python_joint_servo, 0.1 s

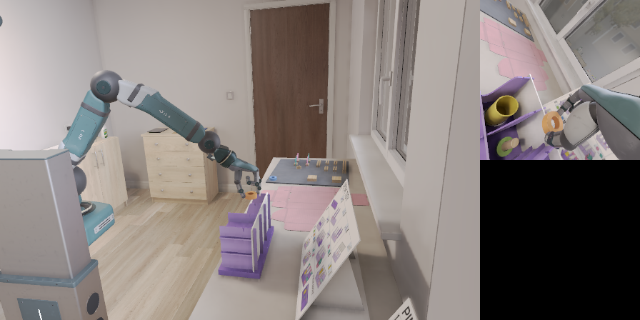R joints 73 24 106 7 -12, 239 -575 231, -8 -14 -99, 43 -90 9, 24, tips 15 20 124, 16 73 125, 7 45 62. Torso joints 649. Base. Camera -848 -751 669, 94 18 -28, 17 -98 -5
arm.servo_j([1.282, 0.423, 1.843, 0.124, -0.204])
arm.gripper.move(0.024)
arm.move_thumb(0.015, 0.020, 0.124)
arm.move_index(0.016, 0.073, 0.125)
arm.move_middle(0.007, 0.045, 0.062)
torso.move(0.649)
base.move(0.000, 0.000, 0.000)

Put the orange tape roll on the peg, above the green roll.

arm.servo_j([1.283, 0.439, 1.850, 0.126, -0.193])
arm.gripper.move(0.008)
arm.move_thumb(0.016, 0.034, 0.122)
arm.move_index(0.017, 0.060, 0.123)
